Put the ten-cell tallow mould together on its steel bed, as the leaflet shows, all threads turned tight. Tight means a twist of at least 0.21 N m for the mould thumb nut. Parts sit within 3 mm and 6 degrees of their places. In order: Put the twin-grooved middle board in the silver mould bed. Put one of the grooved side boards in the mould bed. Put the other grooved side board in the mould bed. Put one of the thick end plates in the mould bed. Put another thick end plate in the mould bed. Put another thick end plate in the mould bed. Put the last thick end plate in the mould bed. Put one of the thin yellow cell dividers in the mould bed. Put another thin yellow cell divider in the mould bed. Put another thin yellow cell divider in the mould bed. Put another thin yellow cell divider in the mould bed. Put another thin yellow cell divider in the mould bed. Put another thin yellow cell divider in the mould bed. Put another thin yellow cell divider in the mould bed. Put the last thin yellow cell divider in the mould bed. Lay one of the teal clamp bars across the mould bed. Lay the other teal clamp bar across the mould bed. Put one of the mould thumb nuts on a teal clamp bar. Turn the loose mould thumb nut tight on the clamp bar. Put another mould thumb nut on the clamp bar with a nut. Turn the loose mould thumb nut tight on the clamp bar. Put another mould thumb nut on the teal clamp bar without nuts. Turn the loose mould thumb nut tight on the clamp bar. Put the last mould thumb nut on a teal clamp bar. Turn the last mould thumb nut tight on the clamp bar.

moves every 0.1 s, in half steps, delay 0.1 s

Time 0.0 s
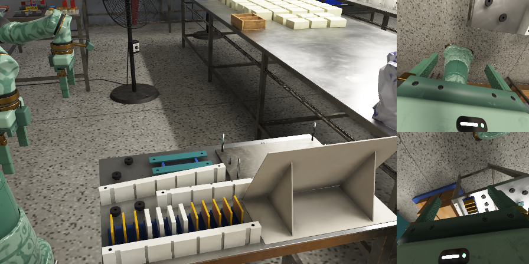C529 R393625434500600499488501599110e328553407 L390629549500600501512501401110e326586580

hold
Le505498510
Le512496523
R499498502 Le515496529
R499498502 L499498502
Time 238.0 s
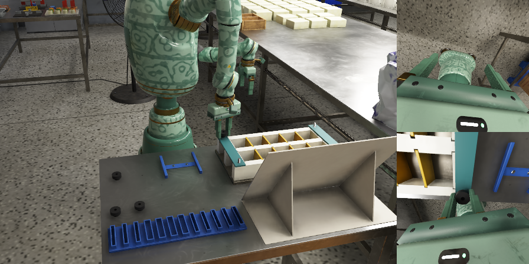C529 R521675552500600501408500460030e519548551 L561689699500600501523501403110e497649729

R501500498500606500500
R501500498499606502500
R501500498502606501500
R501500498502606501500
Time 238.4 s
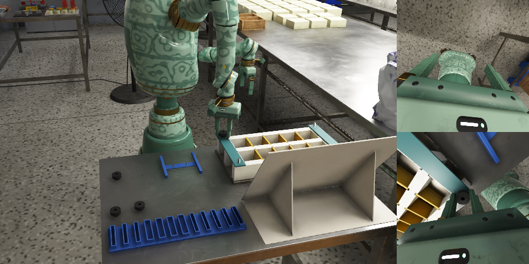C529 R521675552500600500409500540030e516548549 L561688699500600501523501403110e497649729

R501500498499606502500
R501500498499608502500e463506485
R501500498500608500500
R501500498500606500500
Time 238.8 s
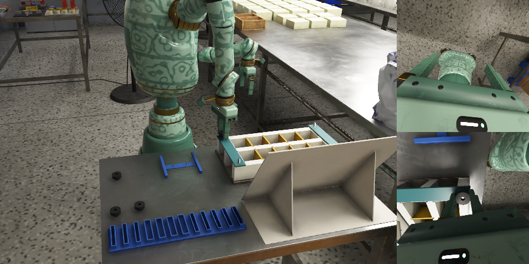C529 R521675552500600500469500595029e510549547 L561689699500600501523501403110e497649729

R501500498500606500500
R501500498500606500500
R501500498500606500500
R501500498500606500500
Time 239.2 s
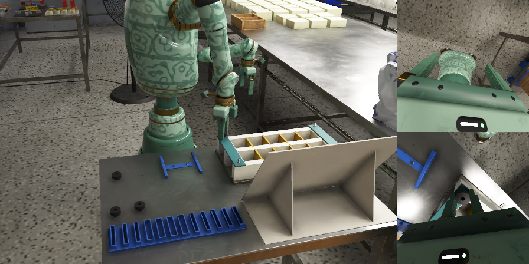C529 R521675552500600500549500587029e503551544 L561688699500600501523501403110e497649729

R501500498500606500500
R501500498500608500500
R501500498500608500500
R500500497500602500500
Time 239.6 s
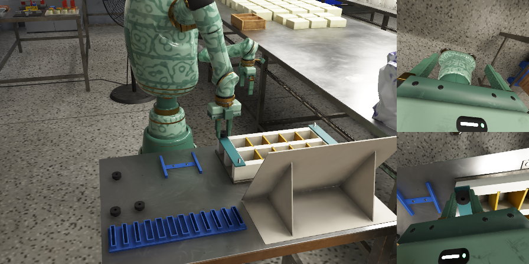C529 R521675552500600500597500522029e498552543 L561688699500600501523501403110e497649729

R500500497500584500500
R500500497500560500500
R500500497500530500500
R500498497500508500500
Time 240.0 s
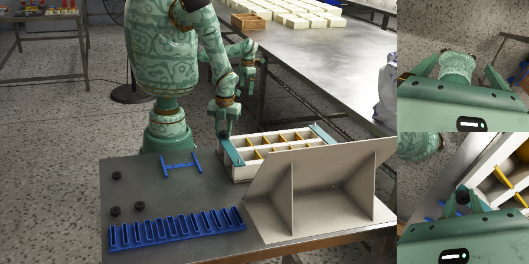C529 R521675552500600500591500459029e495553542 L561689699500600501523501403110e497649729

hold
hold
R500500500500500500500
hold
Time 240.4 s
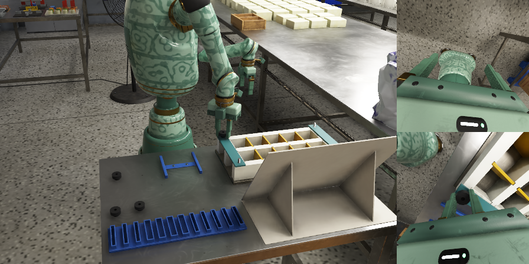C529 R521675552500600500589500455029e495553542 L561688699500600501523501403110e497649729

hold
hold
R498498499500474500513
R500498497500448500500
R501498498500422500500
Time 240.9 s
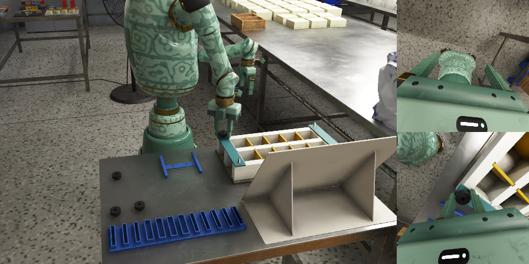C529 R521675551500600500592500462042e496553542 L561689699500600501523501403110e497649729

R500498500500402500500
R499500502500394500500
R499500502500392500500
R500498500501392498500e516494506
